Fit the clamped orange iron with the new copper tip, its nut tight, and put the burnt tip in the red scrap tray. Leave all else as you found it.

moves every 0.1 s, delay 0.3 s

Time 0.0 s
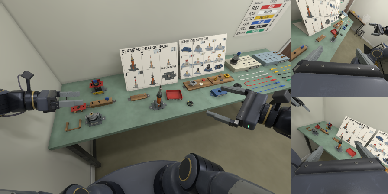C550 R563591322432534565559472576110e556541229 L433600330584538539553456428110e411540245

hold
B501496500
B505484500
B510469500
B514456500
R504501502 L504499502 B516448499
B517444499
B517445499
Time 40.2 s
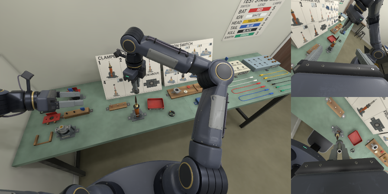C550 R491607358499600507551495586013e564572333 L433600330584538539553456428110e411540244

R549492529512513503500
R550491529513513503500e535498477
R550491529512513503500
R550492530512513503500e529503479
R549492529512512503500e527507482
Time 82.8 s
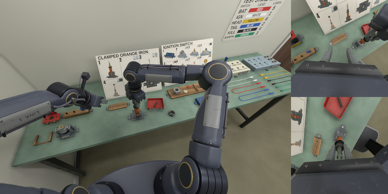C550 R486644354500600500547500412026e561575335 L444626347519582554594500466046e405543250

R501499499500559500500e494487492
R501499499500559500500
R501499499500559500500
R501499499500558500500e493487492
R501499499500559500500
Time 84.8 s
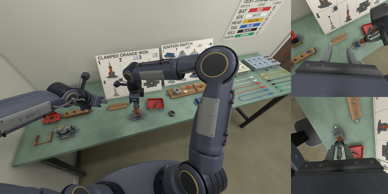C550 R486644354500600500503500600034e547552318 L444626347519582554594500466046e405543250

R501500499500477500500
R501500499500455500500
R500500499500443500500e510511511
R500499500500441500500
R501499500500442500500
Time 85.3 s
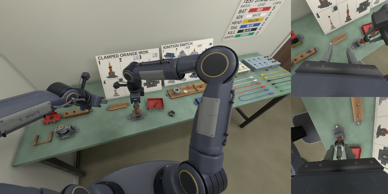C550 R486644354500600500472500596034e549553320 L444626347519582554594500466046e405543250

R501499499500441500500e509512510
R501499499500441500500
R500500499500441500500
R500500499500441500500e508513511
R500500499500441500500
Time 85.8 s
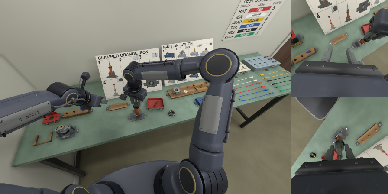C550 R486644354500600500403500524034e554559325 L444625347519582554594500466046e405543250

R501499499500442500500
R501499499500441500500e507515511
R501499499500442500500
R500500499500442500500
R500500499500441500500e505517510
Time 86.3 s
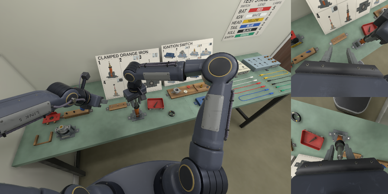C550 R486644354500600500431500428034e558566330 L444626347519582554594500466046e405543250

R500500499500441500500
R501500499500442500500
R500499499500440500500e504516509
R500499499501441500500
R500499499500441500500e503517508
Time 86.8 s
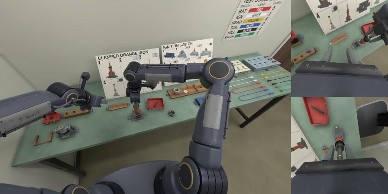C550 R486644354500600500527500404034e561573334 L444626347519582554594500466046e405543250

R500499499500441500500
R501500499500441500500e502517508
R501499499501441500500
R500500499500445500500
R500500499500464500500e500510504
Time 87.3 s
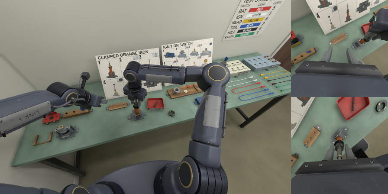C550 R486644354500600500597500475034e562581338 L444625347519582554594500466046e405543250

R500500499500486500500
hold
R500499499500500500466
hold
hold
